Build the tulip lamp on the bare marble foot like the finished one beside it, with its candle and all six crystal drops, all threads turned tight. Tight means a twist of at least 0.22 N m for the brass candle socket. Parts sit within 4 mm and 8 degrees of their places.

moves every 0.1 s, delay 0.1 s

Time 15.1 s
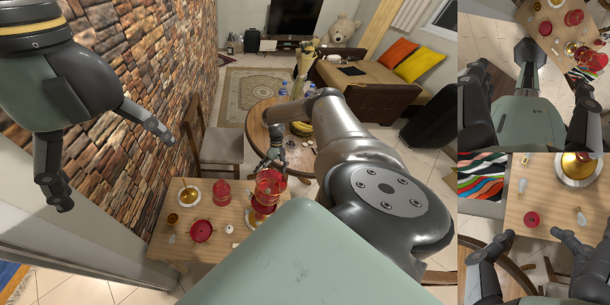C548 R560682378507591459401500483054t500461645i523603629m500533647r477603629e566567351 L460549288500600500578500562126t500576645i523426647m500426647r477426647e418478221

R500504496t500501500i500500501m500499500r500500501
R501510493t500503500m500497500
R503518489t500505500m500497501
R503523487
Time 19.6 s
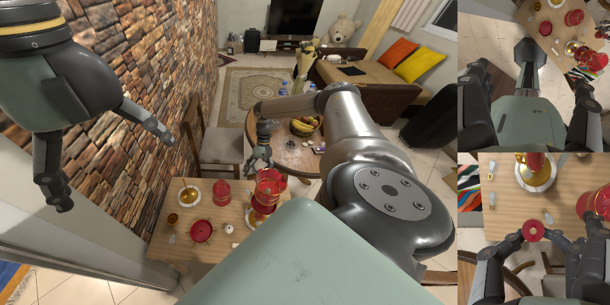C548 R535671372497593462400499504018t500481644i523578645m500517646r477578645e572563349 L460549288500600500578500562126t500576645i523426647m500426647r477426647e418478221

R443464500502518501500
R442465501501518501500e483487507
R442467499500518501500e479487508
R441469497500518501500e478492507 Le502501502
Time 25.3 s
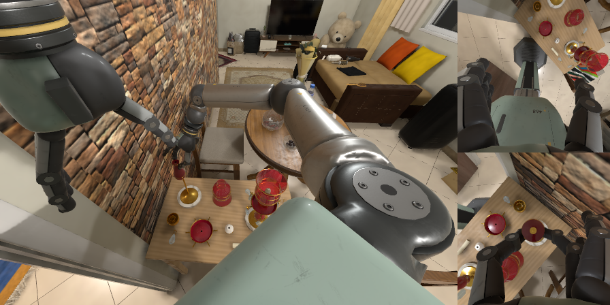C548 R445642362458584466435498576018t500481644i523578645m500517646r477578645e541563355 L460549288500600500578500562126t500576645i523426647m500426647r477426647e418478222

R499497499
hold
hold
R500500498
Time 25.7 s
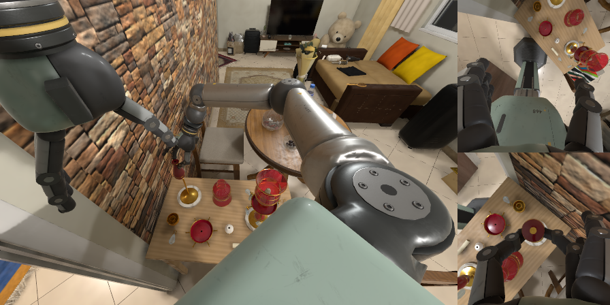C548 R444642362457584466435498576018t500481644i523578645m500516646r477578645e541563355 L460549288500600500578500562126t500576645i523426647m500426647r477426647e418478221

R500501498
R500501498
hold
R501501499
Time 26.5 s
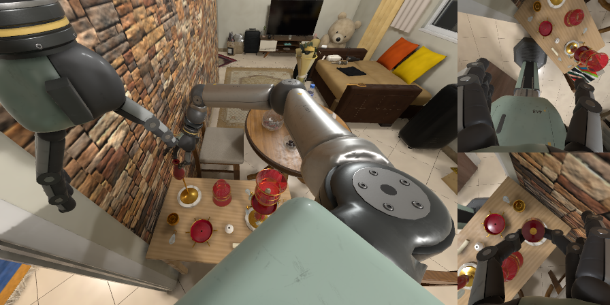C548 R445642362457584466435498576018t500481644i523578645m500517646r477578645e541563355 L460549288500600500578500562126t500576645i523426647m500426647r477426647e418478222

R501497498
hold
hold
R501496498
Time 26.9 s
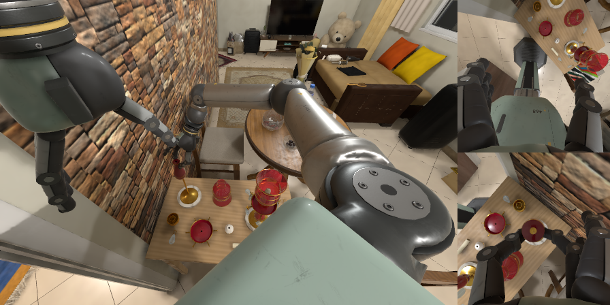C548 R445642362457584466435498576018t500481644i523578645m500516646r477578645e541563355 L460549288500600500578500562126t500576645i523426647m500426647r477426647e418478221

R501497498
R500499499
R500501499
R500501498
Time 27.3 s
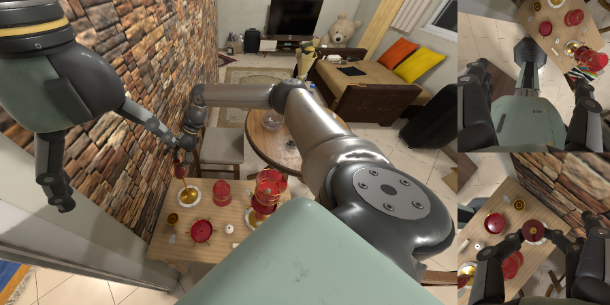C548 R445642362457584466435498576018t500481644i523578645m500516646r477578645e542563355 L460549288500600500578500562126t500576645i523426647m500426647r477426647e418478221

R500501498
hold
R501501498
hold
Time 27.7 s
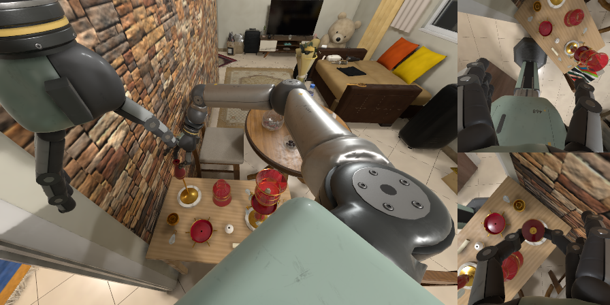C548 R445643362457584466435498576018t500481644i523578645m500517646r477578645e541563355 L460549288500600500578500562126t500576645i523426647m500426647r477426647e418478222

hold
R500501499
R500500499
R502499498
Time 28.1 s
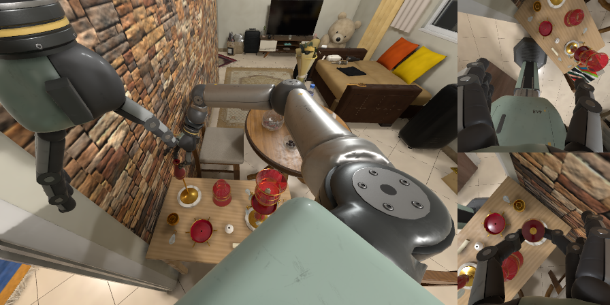C548 R445642362457584466435498576018t500481644i523578645m500517646r477578645e541563355 L460549288500600500578500562126t500576645i523426647m500426647r477426647e418478222

R502499496
R501498497
R500497497
hold
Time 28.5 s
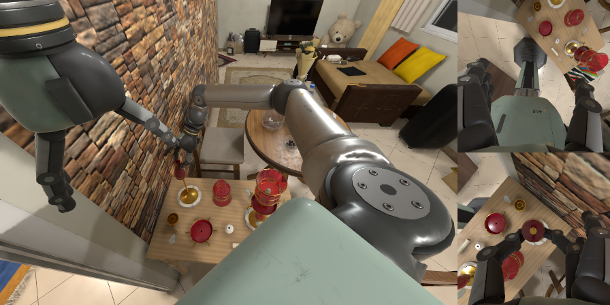C548 R446642362457584466435498576018t500481644i523578645m500516646r477578645e542563355 L460549288500600500578500562126t500576645i523426647m500426647r477426647e418478222

R498497498
R498496497
hold
R500499498
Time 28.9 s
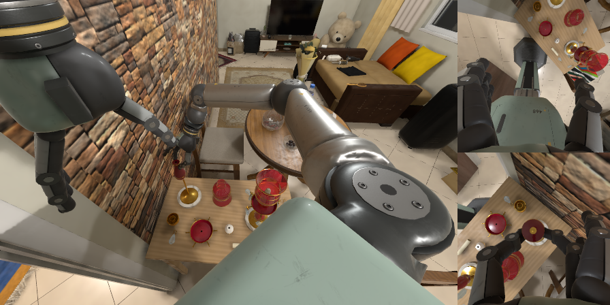C548 R445642361457584466435498576018t500481644i523578645m500516646r477578645e542563355 L460549288500600500578500562126t500576645i523426647m500426647r477426647e418478221

hold
R500501498
hold
R500501498
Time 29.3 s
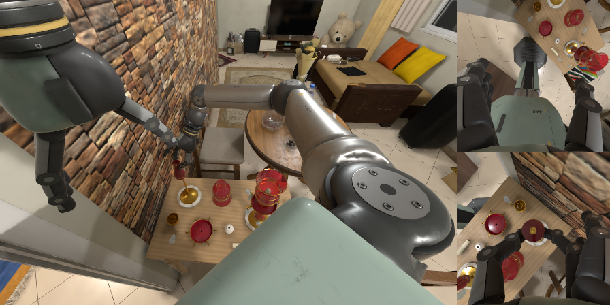C548 R445642361457584466435498576018t500481644i523578645m500516646r477578645e542564355 L460549288500600500578500562126t500576645i523426647m500426647r477426647e418478221

R500501499
R501500499
R500499499
hold
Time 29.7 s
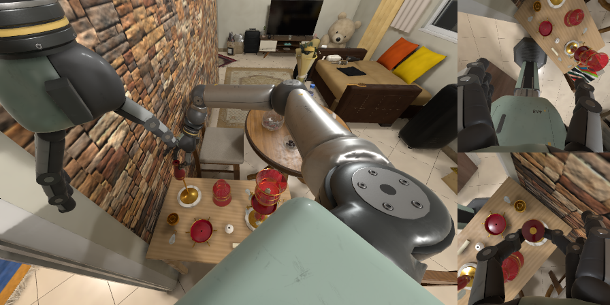C548 R445642361457584466435498576018t500481644i523578645m500517646r477578645e542564355 L460549288500600500578500562126t500576645i523426647m500426647r477426647e418478222

R499498498
R498497498
hold
R498496499
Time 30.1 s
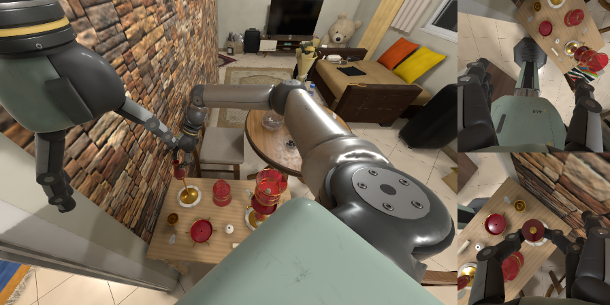C548 R445642361457584466435498576018t500481644i523578645m500516646r477578645e542564355 L460549288500600500578500562126t500576645i523426647m500426647r477426647e418478221

hold
R499498499
R500500499
R500500498
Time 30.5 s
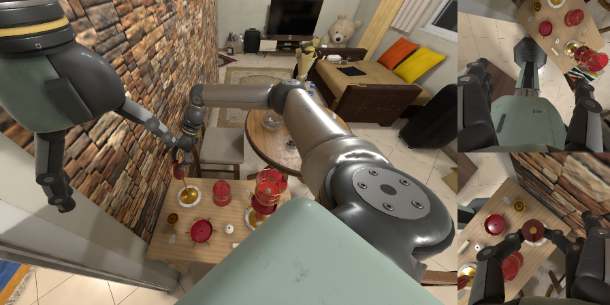C548 R444642361457584466435498576018t500481644i523578645m500516646r477578645e541563355 L460549288500600500578500562126t500576645i523426647m500426647r477426647e418478221

R500500498
R500500498
R500501498
R501501498
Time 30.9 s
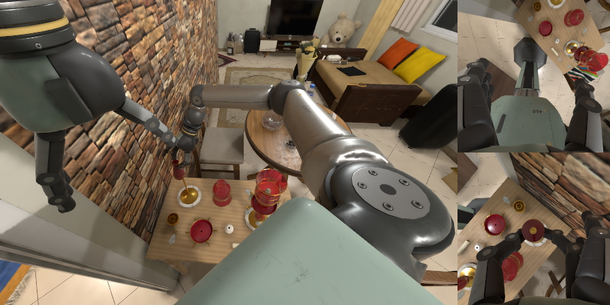C548 R444642361457584466435498576018t500481644i523578645m500517646r477578645e541564355 L460549288500600500578500562126t500576645i523426647m500426647r477426647e418478222

hold
R501499500
hold
R500499500
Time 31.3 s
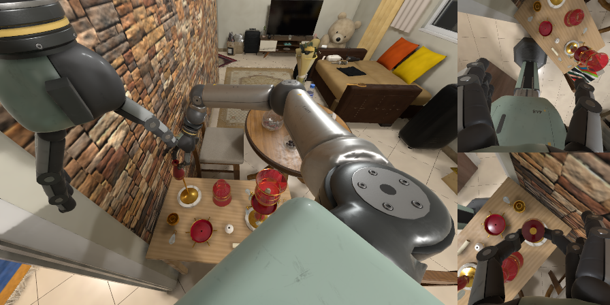C548 R444642362457584466435498576018t500481644i523578645m500517646r477578645e541564355 L460549288500600500578500562126t500576645i523426647m500426647r477426647e418478222

R500497500
hold
R499497498
R499497498
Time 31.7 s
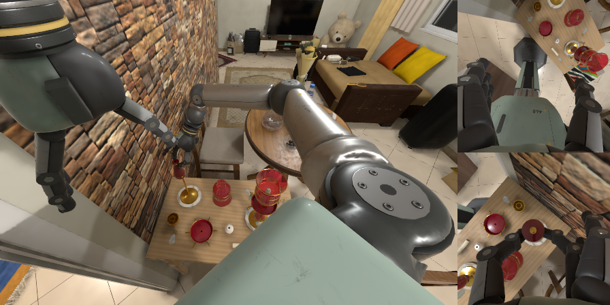C548 R445642362457584466435498576018t500481644i523578645m500516646r477578645e541563355 L460549288500600500578500562126t500576645i523426647m500426647r477426647e418478221

R500497499
R500498499
R500500499
R500501498
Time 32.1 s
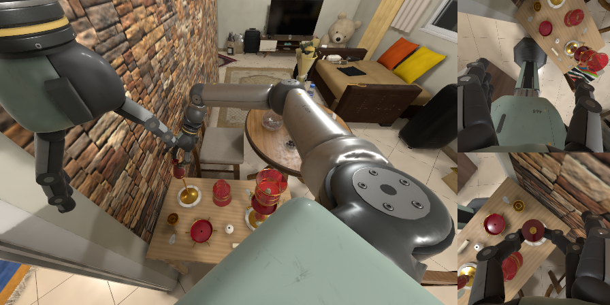C548 R444642362457584466435498576018t500481644i523578645m500516646r477578645e541563355 L460549288500600500578500562126t500576645i523426647m500426647r477426647e418478221

hold
R501500499
R500501499
hold
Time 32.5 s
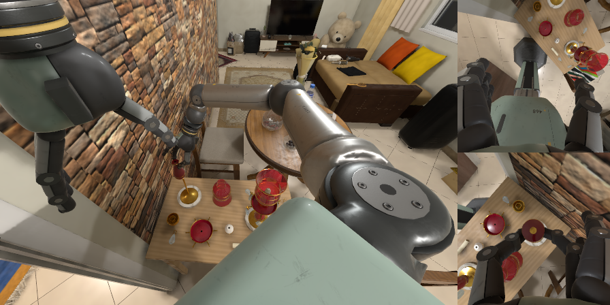C548 R444643362457584466435498576018t500481644i523578645m500517646r477578645e540564355 L460549288500600500578500562126t500576645i523426647m500426647r477426647e418478222

R500502498
R501501499
hold
R502500499
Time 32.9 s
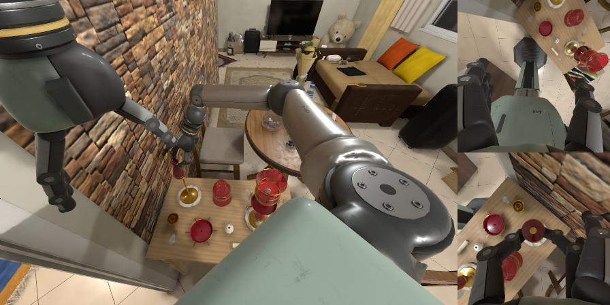C548 R444643362457584466435498576018t500481644i523578645m500517646r477578645e540564355 L460549288500600500578500562126t500576645i523426647m500426647r477426647e418478222

R503499499
R503499499
R502498499
R502497498
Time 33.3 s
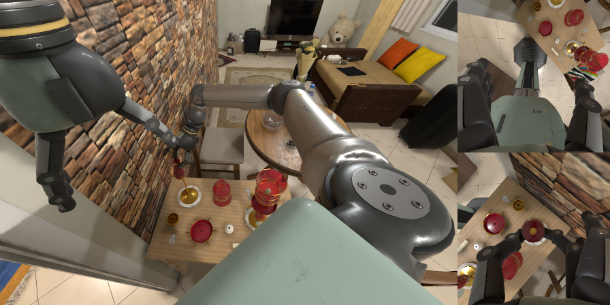C548 R445642363457584466435498576018t500481644i523578645m500516646r477578645e541564355 L460549288500600500578500562126t500576645i523426647m500426647r477426647e418478222

R500497497
R500496497
hold
R501498499
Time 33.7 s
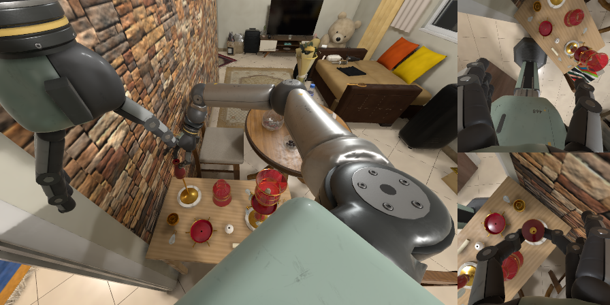C548 R445642362457584466435498576018t500481644i523578645m500516646r477578645e541564355 L460549288500600500578500562126t500576645i523426647m500426647r477426647e418478221

R500500499
R500501499
R500501498
R500500498
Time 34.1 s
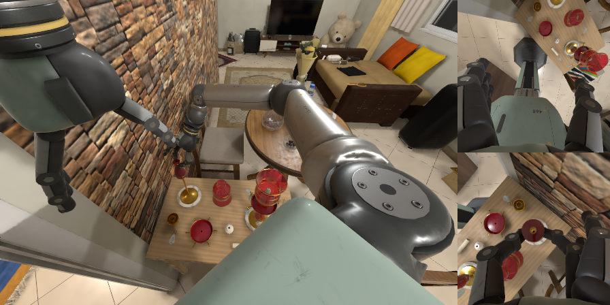C548 R445643362457584466435498576018t500481644i523578645m500516646r477578645e541564355 L460549288500600500578500562126t500576645i523426647m500426647r477426647e418478221

R500500498
R500500499
R500500499
R500500498t500529485m500454467
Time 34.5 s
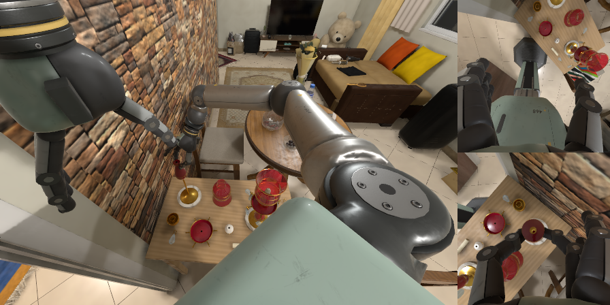C548 R445644362457584466435498576018t500481644i523578645m500516646r477578645e541564355 L460549288500600500578500562126t500576645i523426647m500426647r477426647e418478221

R500500498
R500500498
R500500498501500499500
R500501498
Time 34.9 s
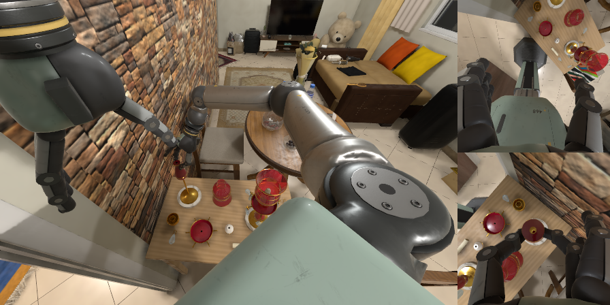C548 R445644362458584466435498576018t500481644i523578645m500516646r477578645e541565355 L460549288500600500578500562126t500576645i523426647m500426647r477426647e418478221

hold
R500500499
R500500499
R500501498
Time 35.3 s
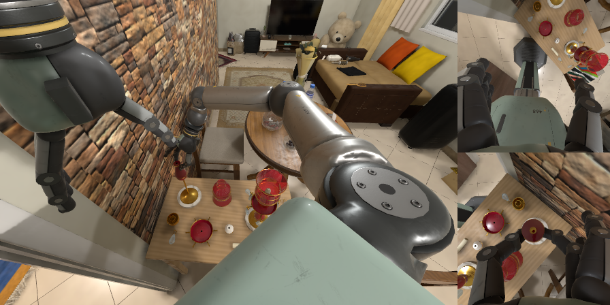C548 R445645362458584466435498576018t500481644i523578645m500516646r477578645e541565355 L460549288500600500578500562126t500576645i523426647m500426647r477426647e418478221

R500501498
hold
R500500499501500499500
R500501498
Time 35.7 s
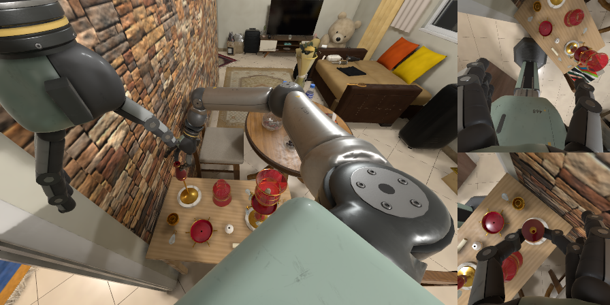C548 R445646362458584466435498576018t500481644i523578645m500516646r477578645e540565355 L460549288500600500578500562126t500576645i523426647m500426647r477426647e418478221

hold
R501500499
R501500499
R501501499
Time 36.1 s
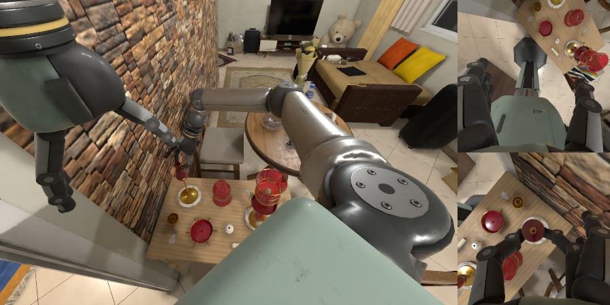C548 R445647362459585467435498576018t500481644i523578645m500516646r477578645e540565355 L460549288500600500578500562126t500576645i523426647m500426647r477426647e418478221

R500500498
R500500498
R500500498
R500501499501500499500
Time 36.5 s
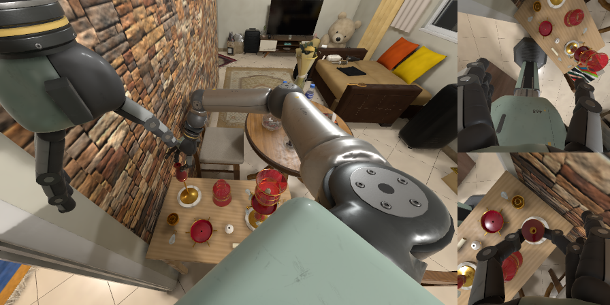C548 R445648362459585467435498576018t500481644i523578645m500516646r477578645e540566355 L460549288500600500578500562126t500576645i523426647m500426647r477426647e418478221

hold
R500500498
R500500498
R500501498
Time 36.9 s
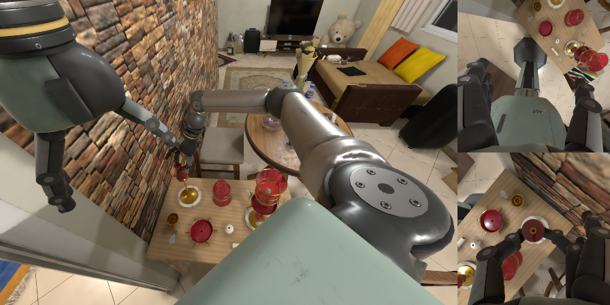C548 R446649362460586468435498576018t500481644i523578645m500516646r477578645e539566355 L460549288500600500578500562126t500576645i523426647m500426647r477426647e418478221

hold
R501500498
R500500498
R500501498
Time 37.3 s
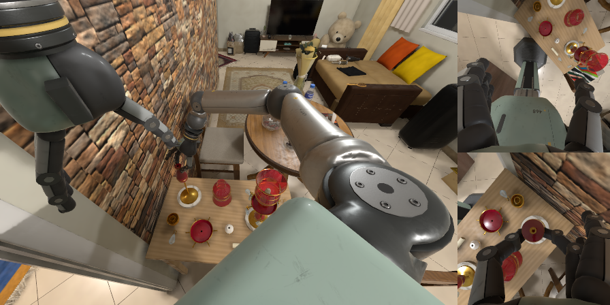C548 R446650362460586468435498576018t500481644i523578645m500516646r477578645e539567354 L460549288500600500578500562126t500576645i523426647m500426647r477426647e418478221

R500500499
R501500499
R500500498501500499500
R500501498
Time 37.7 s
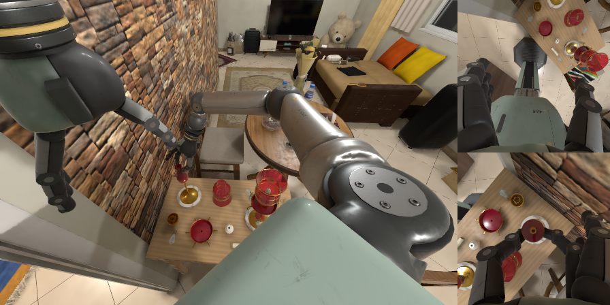C548 R446651363460586468435498576018t500481644i523578645m500516646r477578645e539567354 L460549288500600500578500562126t500576645i523426647m500426647r477426647e418478221

R500500498
R501500499
R500500499
R500500498
